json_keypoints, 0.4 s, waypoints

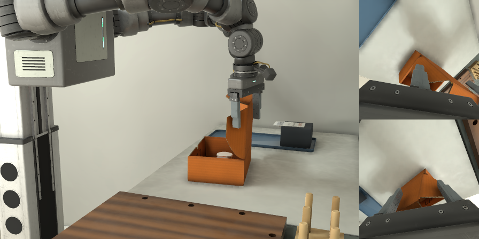R 608 -51 191, 4 9 -100, -48 -87 -9, 90. L 589 213 181, 14 -29 -95, 38 -87 32, 0. Base. Camera 679 -1144 410, -23 95 -20, 97 23 0
{"right": {"points": [603.2, -61.4, 310.0, 634.4, -3.3, 195.7, 582.0, -99.0, 185.4]}, "left": {"points": [572.3, 247.8, 294.7, 592.5, 204.0, 184.4, 584.9, 221.3, 177.9]}, "base": [0.0, 0.0, 0.000]}

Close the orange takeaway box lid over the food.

{"right": {"points": [604.2, -31.1, 309.5, 635.1, 27.1, 195.2, 583.1, -68.9, 184.9]}, "left": {"points": [571.0, 221.1, 292.4, 591.7, 174.0, 183.5, 583.5, 191.1, 176.5]}}
